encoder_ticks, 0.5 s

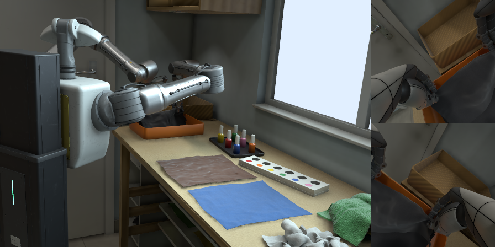R joints 94 42 -78 81 100 -62 0, 737 -47 86, -9 -14 -99, 52 84 -16, 0, tips 19 51 133, 24 65 134, 6 58 139, -12 55 132. L joints 119 39 -105 116 99 -83 151, 575 46 81, -8 -14 -99, -52 -84 16, 1, tips 20 -56 132, 25 -71 135, 7 -77 134, -11 -71 131. Torso joints 529. Base. Camera -911 -1016 517, 84 47 -25, 50 -86 5
3112,2523,1164,2973,3187,1346,2052,0,19,51,133,24,65,134,6,58,139,-12,55,132,3406,2490,857,3369,3171,1108,3771,1,20,-56,132,25,-71,135,7,-77,134,-11,-71,131,529,0,0,2048

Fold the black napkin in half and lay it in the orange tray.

3100,2480,1155,2930,3171,1355,2043,0,20,61,129,24,62,133,6,47,133,-12,55,132,3384,2503,829,3369,3136,1136,3756,0,20,-63,129,24,-65,134,7,-77,134,-11,-71,131,529,0,0,2048
